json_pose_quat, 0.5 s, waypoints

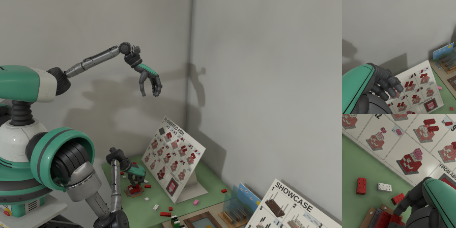R 449 -160 38, 3 2 -100, 87 -50 2, 4, tips 15 34 124, 16 59 125, 7 45 63, -10 43 56, -22 41 51. L 510 -197 499, -27 -22 -94, -82 57 10, 45, tips 15 -17 124, 21 -77 125, 4 -77 125, -13 -77 122, -28 -80 109. Base. Camera -427 -862 878, 79 47 -38, 52 -85 3
{"right": {"position": [0.449, -0.160, 0.038], "rotation": [0.000, 0.866, 0.500, 0.015], "gripper": 0.004, "thumb": [0.015, 0.034, 0.124], "index": [0.016, 0.059, 0.125], "middle": [0.007, 0.045, 0.063], "ring": [-0.010, 0.043, 0.056], "little": [-0.022, 0.041, 0.051]}, "left": {"position": [0.510, -0.197, 0.499], "rotation": [0.176, 0.464, -0.867, 0.034], "gripper": 0.045, "thumb": [0.015, -0.017, 0.124], "index": [0.021, -0.077, 0.125], "middle": [0.004, -0.077, 0.125], "ring": [-0.013, -0.077, 0.122], "little": [-0.028, -0.080, 0.109]}, "base": [0.000, 0.000, 0.000]}

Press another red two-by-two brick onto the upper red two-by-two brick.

{"right": {"position": [0.453, -0.162, 0.037], "rotation": [-0.001, 0.866, 0.500, 0.014], "gripper": 0.000, "thumb": [0.016, 0.046, 0.121], "index": [0.018, 0.047, 0.121], "ring": [-0.010, 0.044, 0.056], "little": [-0.021, 0.041, 0.051]}, "left": {"position": [0.509, -0.197, 0.500], "index": [0.021, -0.078, 0.125], "little": [-0.028, -0.079, 0.109]}}
